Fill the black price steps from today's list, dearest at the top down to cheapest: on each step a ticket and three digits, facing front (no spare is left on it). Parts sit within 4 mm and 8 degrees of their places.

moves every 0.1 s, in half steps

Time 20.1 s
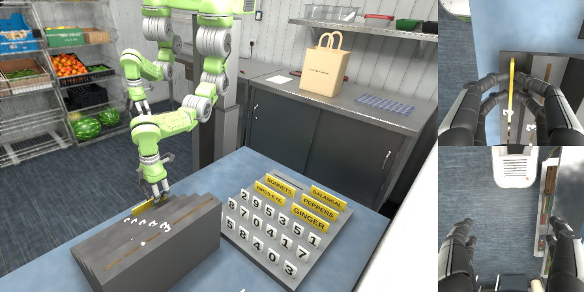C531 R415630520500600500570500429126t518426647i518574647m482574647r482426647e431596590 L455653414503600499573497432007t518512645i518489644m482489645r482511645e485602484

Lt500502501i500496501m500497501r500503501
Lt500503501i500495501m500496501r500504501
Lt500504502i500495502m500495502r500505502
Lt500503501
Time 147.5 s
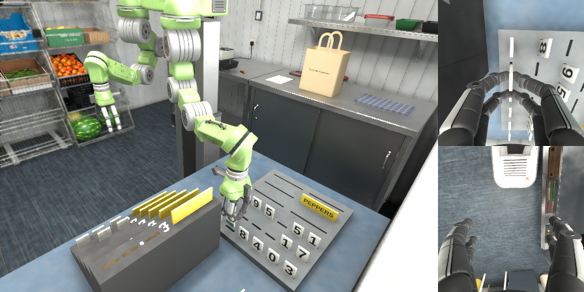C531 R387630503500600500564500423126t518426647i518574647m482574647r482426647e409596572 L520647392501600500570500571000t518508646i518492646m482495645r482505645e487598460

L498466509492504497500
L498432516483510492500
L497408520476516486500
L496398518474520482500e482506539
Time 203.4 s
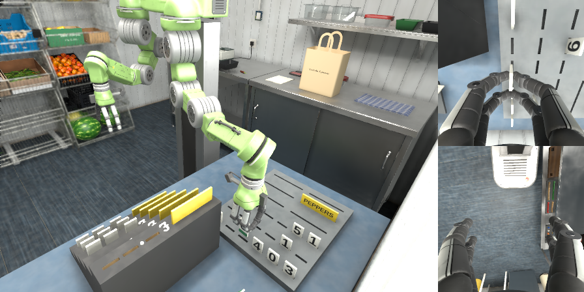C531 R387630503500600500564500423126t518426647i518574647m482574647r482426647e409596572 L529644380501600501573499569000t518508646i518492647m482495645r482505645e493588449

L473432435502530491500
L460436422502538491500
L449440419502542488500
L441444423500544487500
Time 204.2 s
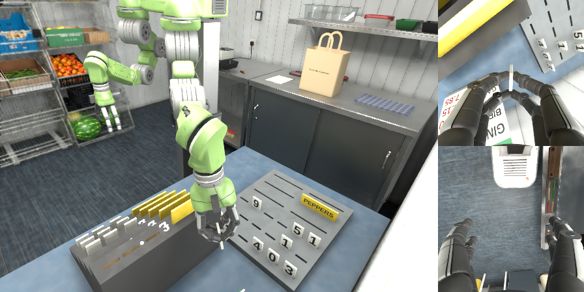C531 R387630503500600500564500423126t518426647i518574647m482574647r482426647e409596572 L506619351517598496597484515000t518508646i518492647m482495645r482505645e482572428

L404442482494548488500
L401446496493550489500
L400450510493550489500
L402454524492548491500
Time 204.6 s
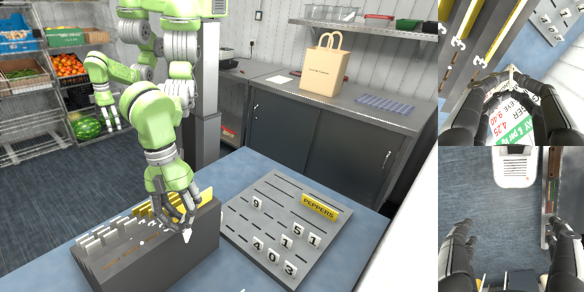C531 R386630503500600500564500423126t518426647i518574647m482574647r482426647e409596572 L485607348522596484595475481000t518508646i518492647m482495645r482505645e471573431

L402460537492546491500
L403474548493544492500
L404490557492544494500e464544555
L418518558492542494500e474562558
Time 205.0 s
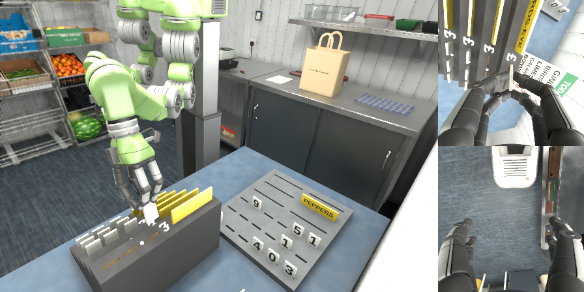C531 R386630503500600500564500423126t518426647i518574647m482574647r482426647e409596572 L464601356521593471581467452000t518508646i518492647m482495645r482505645e462580442

L441552548494538495500
L468568531494530498500
L489564514496522499500
L502550501496514499500
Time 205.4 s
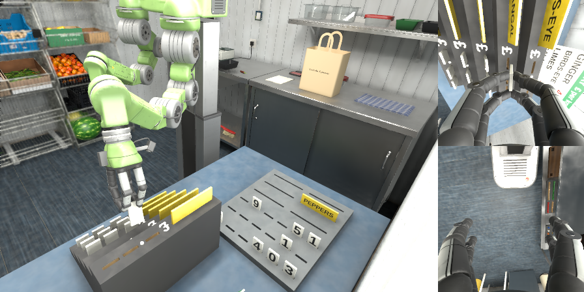C531 R386630503500600500564500423126t518426647i518574647m482574647r482426647e409596572 L455613363516591462567462437000t518508646i518492647m482495645r482505645e461594452

L507536498498508499500
L506520499
hold
L500500503
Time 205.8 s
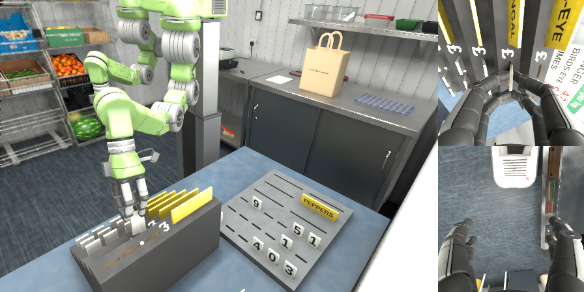C531 R387630503500600500564500423126t518426647i518574647m482574647r482426647e409596572 L456619362515591461565461435000t518508646i518492647m482495645r482505645e462597454

hold
hold
L502504504
L503508502500498503500
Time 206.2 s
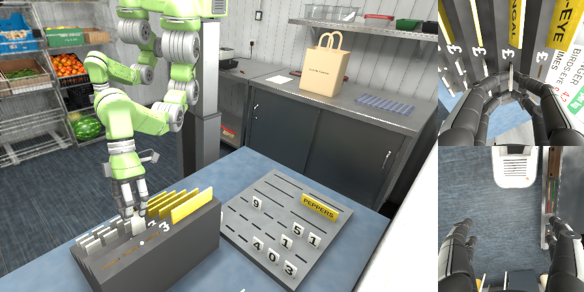C531 R387630503500600500564500423126t518426647i518574647m482574647r482426647e409596572 L456620362515591461565461435000t518508646i518492647m482495645r482505645e462597454

L502508507
L500502510502498501500
L503500502513498506500
L509498492528496512500
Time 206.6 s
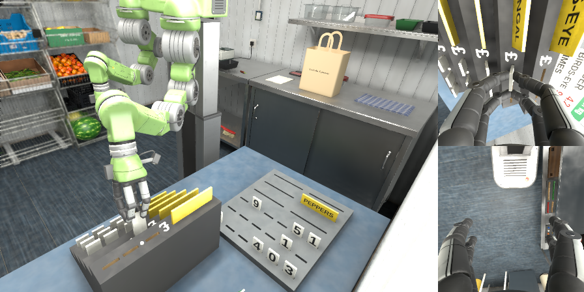C531 R387630504500600500564500423126t518426647i518574647m482574647r482426647e409596572 L456621363512594467568468434000t518508646i518492647m482495645r482505645e462596453

L511500483534496515500
L511504480536496516500
L510510477537498514500
L511516480534500512500
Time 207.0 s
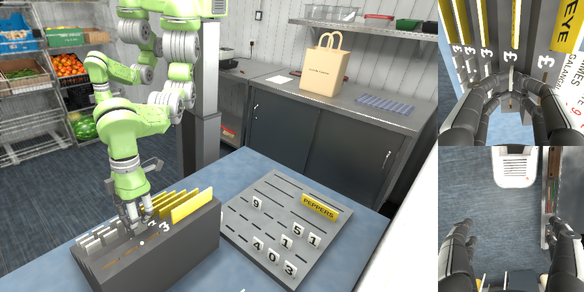C531 R387630503500600500564500423126t518426647i518574647m482574647r482426647e409596572 L458622358502600494571494430000t518508646i518492647m482495645r482505645e464582438

L506512489519500508500
hold
L499498504500500500500
hold
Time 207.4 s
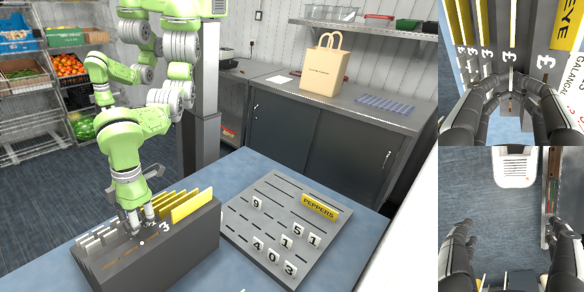C531 R387630503500600500564500423126t518426647i518574647m482574647r482426647e409596572 L459624357500600500571500430000t518508646i518492647m482495645r482505645e465578433

L499498504
Lt500486493i500520490m500518491r500482491
Lt500495498i500507497m500506497r500494497
Lt500501500i500499500m500499500r500501500
Li500499500m500499500r500501500
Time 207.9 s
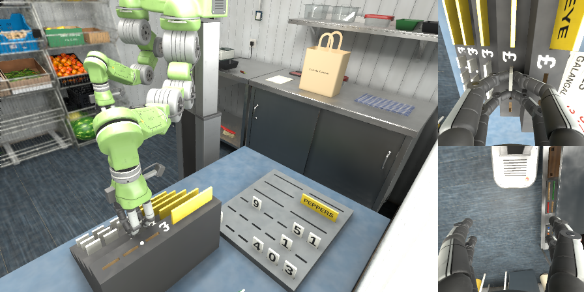C531 R387630503500600500564500423126t518426647i518574647m482574647r482426647e409596572 L458623357500600500571500430002t518509647i518490647m482494646r482506646e465578433

Lt500502500i500499500m500498500r500501500
Lt500502500i500498500m500498500r500502500
Lt500503500i500498500m500498500r500502500
hold
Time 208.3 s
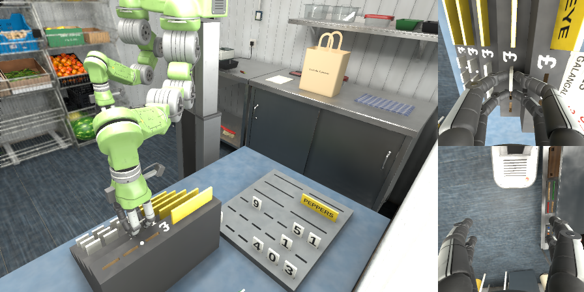C531 R387630503500600500564500423126t518426647i518574647m482574647r482426647e409596572 L458624357500600500571500430007t518511647i518488647m482492646r482508646e465578433

Lm500497500r500503500
Lr500503500
Lt500501499i500498499m500497500r500504500
L499492504t500502500m500497501r500505501
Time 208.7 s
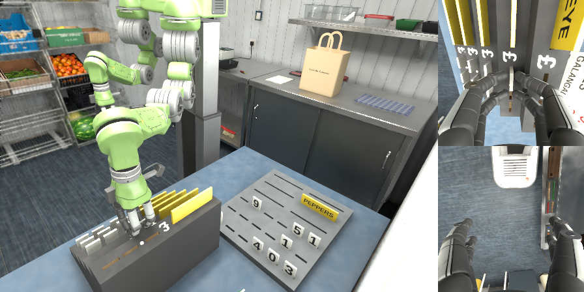C531 R387630503500600500564500423126t518426647i518574647m482574647r482426647e409596572 L458624357500600500571500430009t518513647i518487647m482489646r482510645e465578433

L500486503i500498500m500497501r500506501
L507466501500496500500t500502500i500497500m500496501r500505501
L519446495500492500500t500502500
L544438484500482500500r500501500
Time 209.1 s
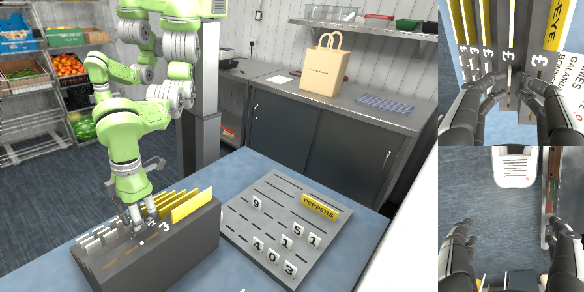C531 R386630503500600500564500423126t518426647i518574647m482574647r482426647e409596572 L460617357500600500573500432015t518515646i518485647m482485647r482516647e466573432

L571442475500472500500
L592452471500466500500
L602464474500464500500
L609476482500460500500
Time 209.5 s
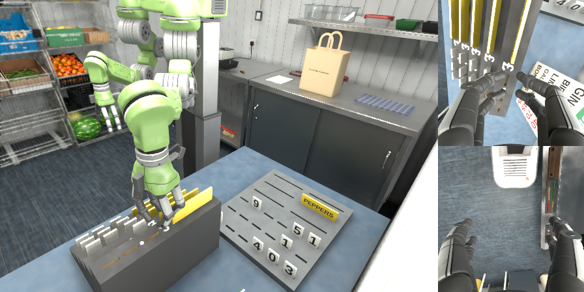C531 R387630503500600500564500423126t518426647i518574647m482574647r482426647e409596572 L478608351500600501587500451016t518516646i518484646m482484647r482516647e474563426

L611486489498458499500e553492481
L611498496498458499500e554510487
L610508503498458499500
L609518510498456499500
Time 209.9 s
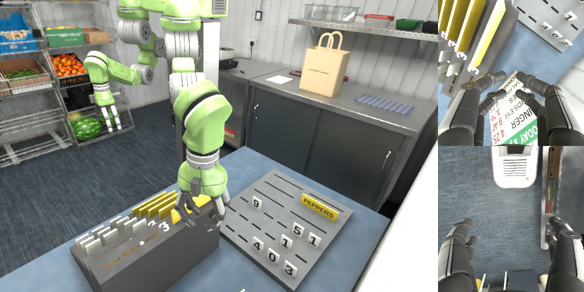C531 R387630503500600500564500423126t518426647i518574647m482574647r482426647e409596572 L501607349500600501598500480016t518516646i518484646m482484647r482516646e486562423

L606526515498454499500
L602534522498454499500
L600540528498456499500
L595548535500456500500
